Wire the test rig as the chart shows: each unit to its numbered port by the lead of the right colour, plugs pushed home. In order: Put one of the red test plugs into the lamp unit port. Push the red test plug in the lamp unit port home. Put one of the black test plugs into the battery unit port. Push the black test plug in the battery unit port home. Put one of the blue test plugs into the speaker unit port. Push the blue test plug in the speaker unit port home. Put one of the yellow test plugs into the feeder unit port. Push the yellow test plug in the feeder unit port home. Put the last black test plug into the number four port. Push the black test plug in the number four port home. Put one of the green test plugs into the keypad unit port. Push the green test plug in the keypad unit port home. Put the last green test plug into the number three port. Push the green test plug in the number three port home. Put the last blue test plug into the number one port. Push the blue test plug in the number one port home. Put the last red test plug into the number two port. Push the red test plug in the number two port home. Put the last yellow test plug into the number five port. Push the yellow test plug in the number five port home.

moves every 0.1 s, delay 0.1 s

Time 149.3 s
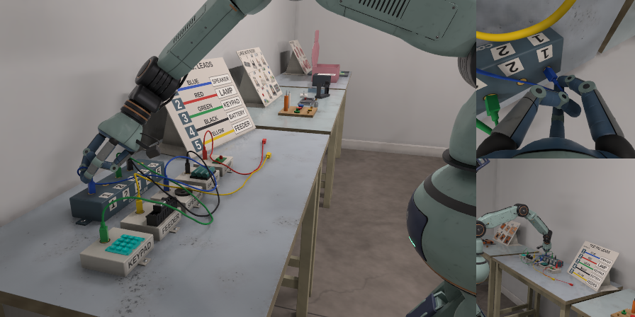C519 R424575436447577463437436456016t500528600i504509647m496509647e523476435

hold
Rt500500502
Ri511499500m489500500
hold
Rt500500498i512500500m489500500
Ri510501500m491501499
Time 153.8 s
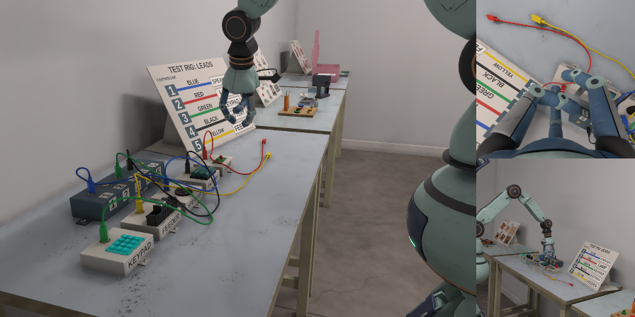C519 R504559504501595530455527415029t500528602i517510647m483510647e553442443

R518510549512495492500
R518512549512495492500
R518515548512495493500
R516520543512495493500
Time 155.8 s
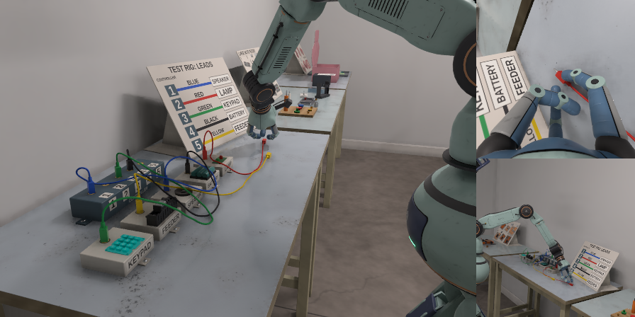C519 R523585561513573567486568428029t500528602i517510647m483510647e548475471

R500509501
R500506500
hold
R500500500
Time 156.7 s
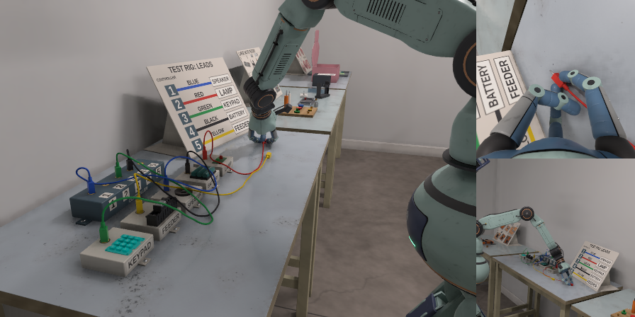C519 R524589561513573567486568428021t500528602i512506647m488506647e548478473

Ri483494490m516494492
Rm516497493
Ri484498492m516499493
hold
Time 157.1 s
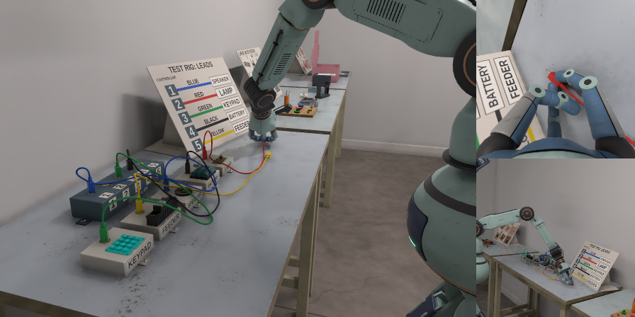C519 R524589561513573567486568428018t500528602i511501645m488501646e548478473

Rt500500498
hold
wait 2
R499487497499500501500
R496475490498501502500
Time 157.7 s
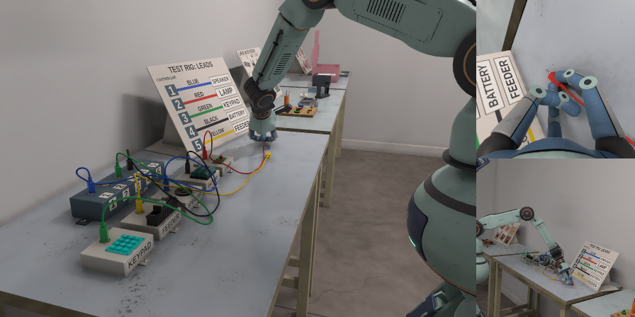C519 R524589561513573567486568428018t500528600i511501645m488502646e548478473

R491474474494503504500
R486482458490505507500
R484485451488506509500
R483486450488506509500
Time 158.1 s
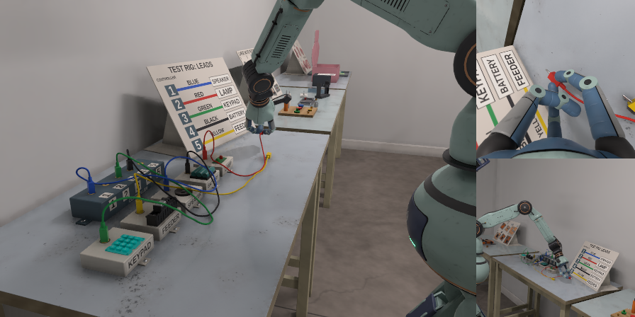C519 R520580551510579560479561424018t500528600i511501645m488502646e548466466

R483486450487506509500
R483486449487506508500
R483486449487506508500
R483486449487506509500
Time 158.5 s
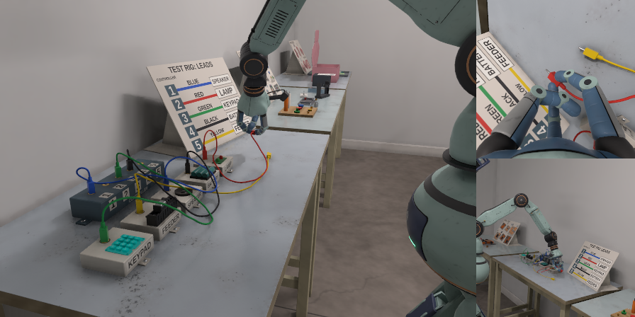C519 R512574529504589546465544417018t500528600i511501645m488502646e549455456

R483486449486506509500
R483485449486506509500
R483486449487506509500
R483486449487506509500
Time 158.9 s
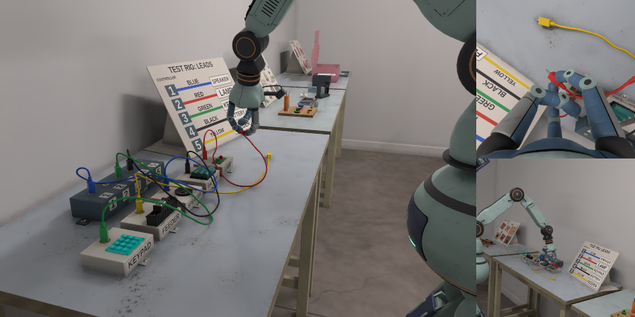C519 R505568506495596529453523415018t500528600i511501645m488502646e552446447

R483486449487506509500
R483486449487506509500
R483486449486506509500
R483486449486506510500
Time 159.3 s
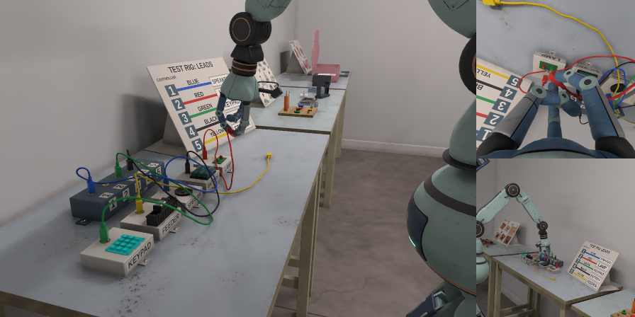C519 R497562484484598513443502418018t500528600i511501645m488502646e555439439

R481487450486506510500
R477487452486506510500
R470489458486506510500
R463491464485506511500
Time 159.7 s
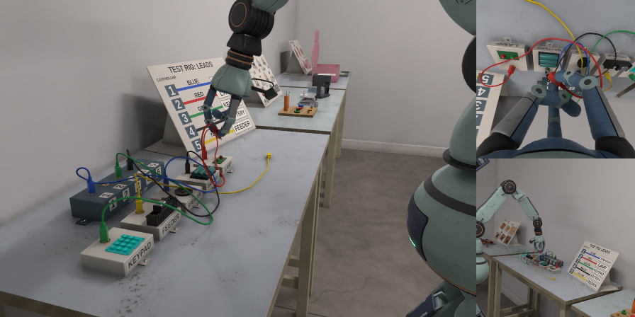C519 R488556463470595497437478425018t500528600i511501645m488502646e558434432

R455494474484507511500
R449497483485507511500
R446499492486506511500
R444501499487506510500
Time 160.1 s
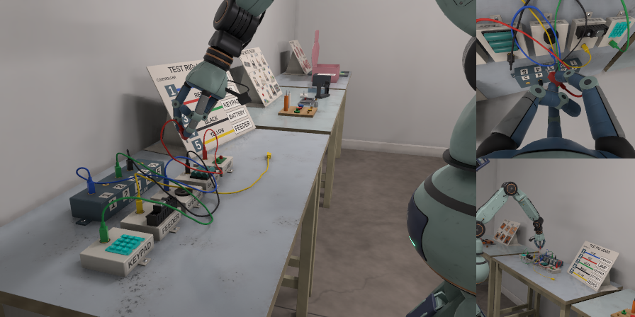C519 R469553451455588482435454439018t500528600i511501645m488502646e552438432

R444502502487506510500
R444502502487506510500
R444502502487506511500
R447504502488506510500
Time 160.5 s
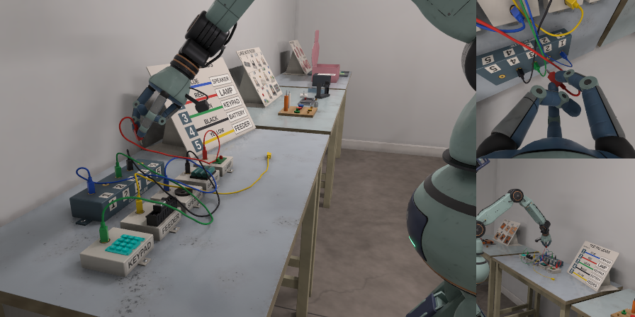C519 R445553450442576471438436455018t500528600i511501645m488502646e541450437

R458514502491505508500
R472525501493504506500
R488532500496502504500
R501533499
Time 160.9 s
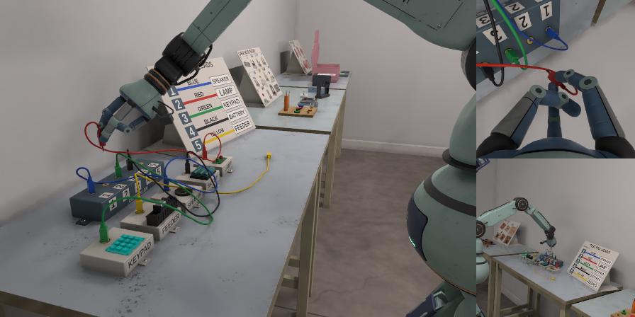C519 R427558451433565466442424469018t500528600i511501645m488502646e531465441

R508528497
R510521496500501501500
R507512498
hold
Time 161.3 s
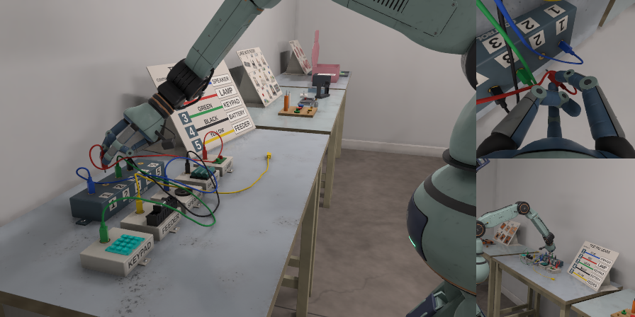C519 R429570450431564466444423470018t500528600i511501645m488502646e529471443

hold
hold
R500505500
R501508499499500500500
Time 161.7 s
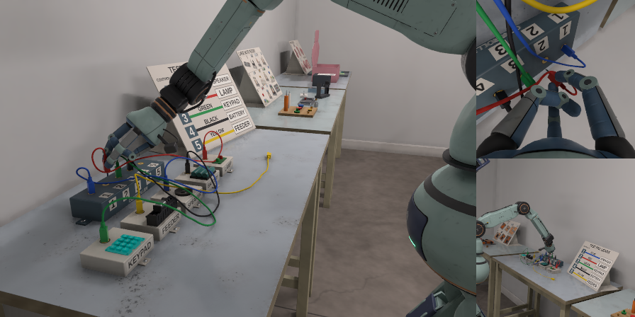C519 R429571450431563466444423470018t500528600i511501645m488502646e528471443

R501508497
R502506496499500501500
R503504493
R504502491
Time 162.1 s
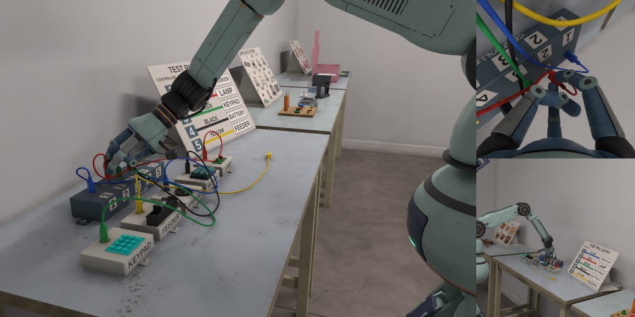C519 R430574448430562465444422472018t500528600i511501645m488502646e528473443

R503500490
R504500490
R504499490
R504500490
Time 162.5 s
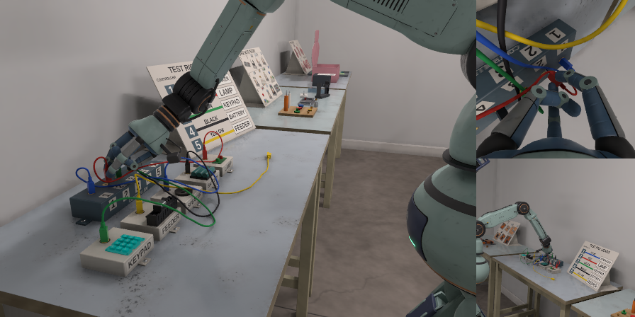C519 R432574444430562465445422472018t500528600i511501645m488502646e528471441

R504500490
R504500490
R502500494
hold
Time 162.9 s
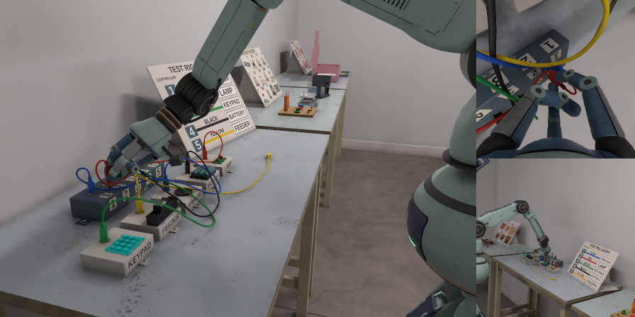C519 R433574440430562465445422471018t500528600i511501645m488502646e528469439

R498500504
R496499508
R495499510
R494498510
